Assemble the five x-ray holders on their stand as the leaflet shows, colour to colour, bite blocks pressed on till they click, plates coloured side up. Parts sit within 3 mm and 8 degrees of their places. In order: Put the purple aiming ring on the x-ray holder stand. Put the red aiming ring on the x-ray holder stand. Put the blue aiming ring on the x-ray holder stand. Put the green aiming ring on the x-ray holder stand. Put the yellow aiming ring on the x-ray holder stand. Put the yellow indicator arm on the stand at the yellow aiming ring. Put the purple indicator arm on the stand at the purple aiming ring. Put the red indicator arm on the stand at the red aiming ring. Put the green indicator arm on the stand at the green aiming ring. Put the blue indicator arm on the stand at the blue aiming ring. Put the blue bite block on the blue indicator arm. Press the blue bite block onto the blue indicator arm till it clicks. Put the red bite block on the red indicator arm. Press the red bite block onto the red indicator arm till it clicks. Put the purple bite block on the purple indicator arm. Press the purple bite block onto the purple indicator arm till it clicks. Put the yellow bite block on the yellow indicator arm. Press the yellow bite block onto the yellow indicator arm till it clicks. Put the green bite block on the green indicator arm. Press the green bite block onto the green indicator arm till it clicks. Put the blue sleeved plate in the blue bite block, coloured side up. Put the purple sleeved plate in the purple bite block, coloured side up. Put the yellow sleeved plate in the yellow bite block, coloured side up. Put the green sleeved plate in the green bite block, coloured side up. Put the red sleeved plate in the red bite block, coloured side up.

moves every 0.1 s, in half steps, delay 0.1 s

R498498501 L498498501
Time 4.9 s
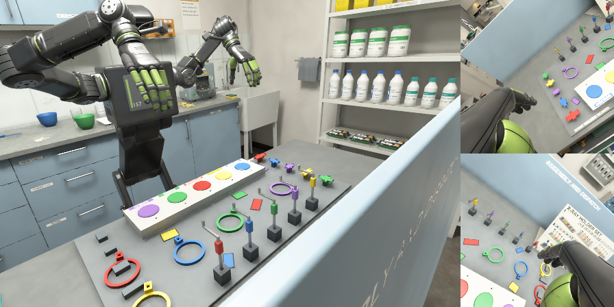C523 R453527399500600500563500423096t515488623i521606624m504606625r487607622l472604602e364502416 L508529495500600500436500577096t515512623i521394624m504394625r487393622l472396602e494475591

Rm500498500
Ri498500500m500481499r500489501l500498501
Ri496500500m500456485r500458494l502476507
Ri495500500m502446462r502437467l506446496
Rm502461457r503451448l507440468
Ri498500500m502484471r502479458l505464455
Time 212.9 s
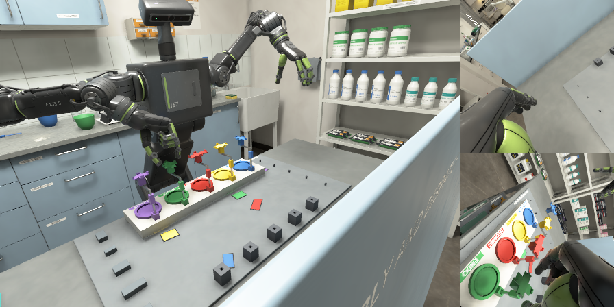C523 R454564401533587463575500566022t515521625i515573625m507543574r490540566l479539559e348525410 L552529478500600500433500574096t515512623i521394624m504394625r487393622l472396602e535474574

Rt500505500i500496500
Rt500504500i500496500
Rt500505500i500496500
Rt500505500i500496500
Rt500505500i500496500
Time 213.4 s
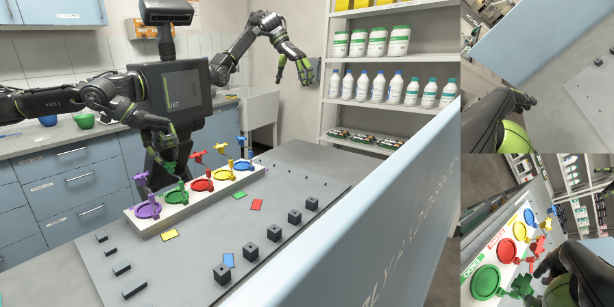C523 R453564402533587463575500566012t515528625i516567625m507543574r490540566l479539559e347525410 L552529478500600500433500574096t515512623i521394624m504394625r487393622l472396602e535474574

Rt500505500i500495500
Rt500505500i500495500
Rt500505500i500495500
Rt500505500i500495500
Rt500505500i501495500
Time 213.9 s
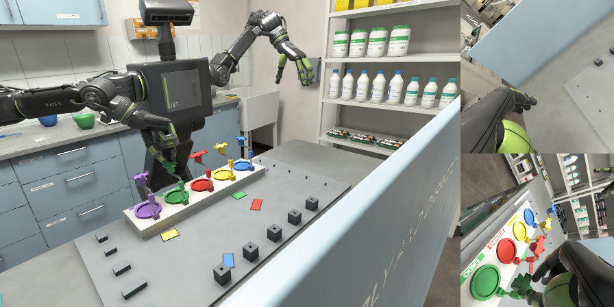C523 R453564402533587463575500566001t515536625i516560626m507543574r490540566l479539559e348525410 L552529478500600500433500574096t515512623i521394624m504394625r487393622l472396602e535474574

Rt500505500i501495500
R500500500t500505500i501495500
R501504502i500495500
R500508503t500505498i500496498
R500510503t501514495i502487495m500500498r500500498l500500498
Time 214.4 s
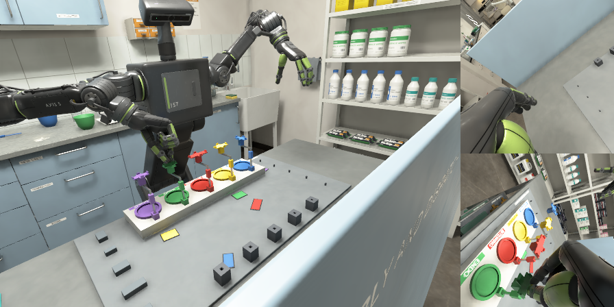C523 R454565402533587463575500566000t515541625i516554626m507543574r490540566l479539559e348525410 L552529478500600500433500574096t515512623i521394624m504394625r487393622l472396602e535474574

R498510501t501517494i503485494m500500497r500500497l501500497
R498512501t500507498i501494498m500500497r500500497
R497516500t500504498i500497499m500500497r500500497l501501497
R499520498i500497499m500500497r500500497
R499524498t502514495i503487495m500500497r500501498l500501498
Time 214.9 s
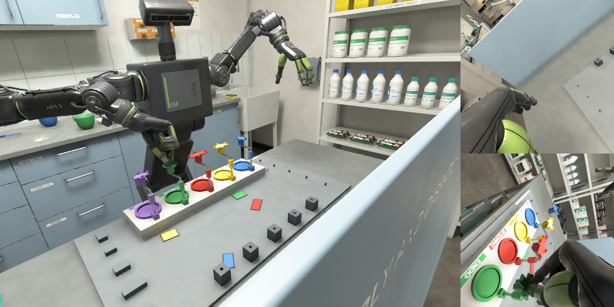C523 R454566402534586463575499566000t514542624i516553626m507544570r490540562l479540555e347525410 L552529479500600500433500574096t515512623i521394624m504394625r487393622l472396602e535474574

R499528498501500504500t504525489i505477489r500501498
R500500497500500500500t504529486i505474486m500500497r500501498l500501498
R498500497502500503500t504529486i505474486m500500497r500501497
Rl500501498
Rm500501498r500501498
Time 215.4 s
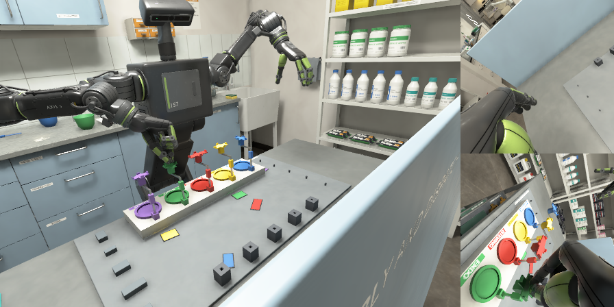C523 R454566402534586463575499566000t512544624i517551625m507544565r490542558l479541553e347526410 L552529478500600500433500574096t515512623i521394624m504394625r487393622l472396602e535474574

Rr500501498
Rt506527487m500501498l500500499
R499500498t506525488i505476488r499501498
R497478500500500503500t505516493i503484493m500501497r499501498l500501498
R499452498t503507496i502493497r500501498
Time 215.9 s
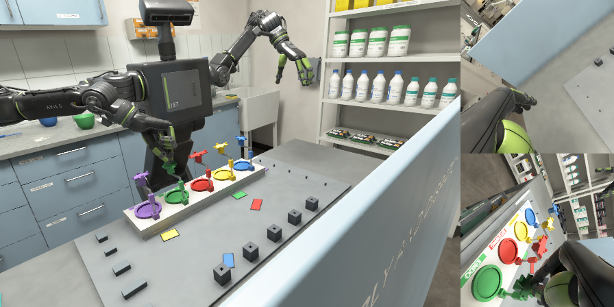C523 R453564402533587463575500566000t512544624i516552625m507545562r490543555l478542550e347525410 L552529478500600500433500574096t515512623i521394624m504394625r487393622l472396602e535474574

R501456502t502501499i501499500m500500499r500501499
R500478503m500499503r500499502l501499502
Rt501502499m500499505r500498504l501498503
Ri501498499m500499505r500498504l501498504
R500498500l500500501
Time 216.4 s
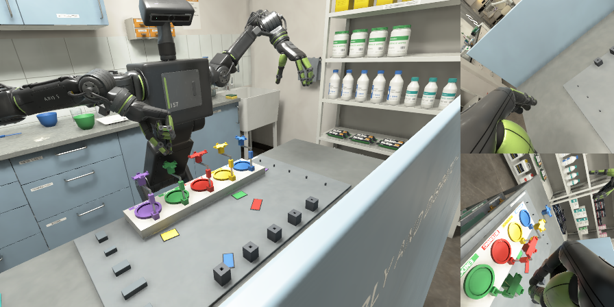C523 R453559402533587463575500566000t514542623i517553626m507544565r490542558l479541553e348525410 L552529478500600500433500574096t515512623i521394624m504394625r487393622l472396602e535474574

R507492489502504503500t501500500i500501500m500499503r500500502l501500502
R519484475505510504500t501492500i500507500m500499505r500500502l501499504
R535496453511516507500t501486500i499512500m499500506r500499506l500499504
R549518432514522512500t500487500i498511500m499500506l500500503
R557536420517526512500r500499504l500500502
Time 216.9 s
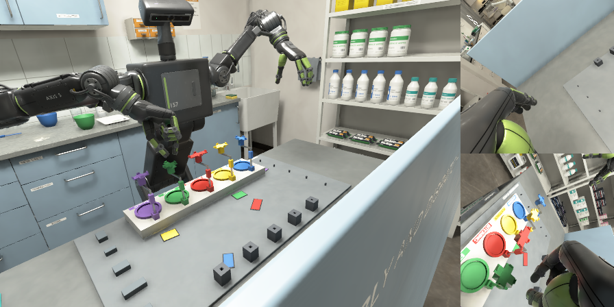C523 R460559392524591466582500557008t515530623i517564626m506543573r490540564l478540557e358526402 L552529478500600500433500574096t515512623i521394624m504394625r487393622l472396602e535474574

R559542416519528511500t500498500
R556544416517528509500t500500501l500500501e573510464
R555546417516528508500i499500500l500499501e577506468
R554546420518528507500
R554550420518528507500
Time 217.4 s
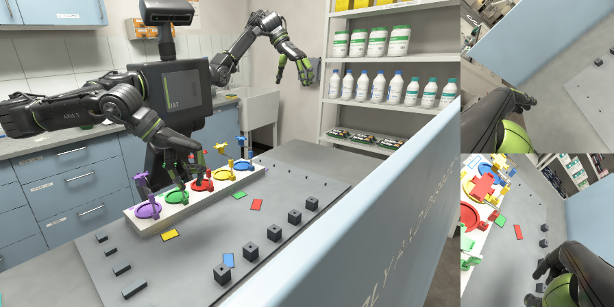C523 R475572370508598480594500534012t514528624i515566626m506543575r490540566l478539559e379530392 L552529478500600500433500574096t515512623i521394624m504394625r487393622l472396602e535474574

R553552418519528505500t501501500
R553552418518526504500
R550550424517526502500
R543546431514522502500
R532538447511518501500
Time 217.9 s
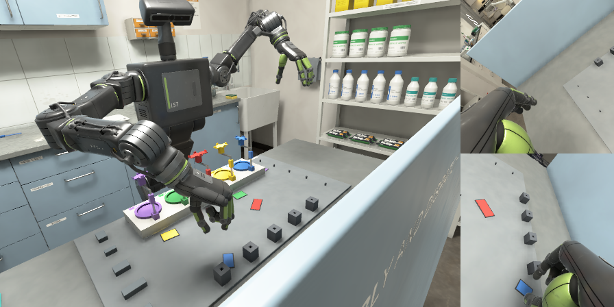C523 R489586349500600497599500512011t515529624i515566626m506543575r490540566l478539559e405536390 L552529478500600500433500574096t515512623i521394624m504394625r487393622l472396602e535474574

R523528464507514499500
R511514481
R502504493
hold
hold
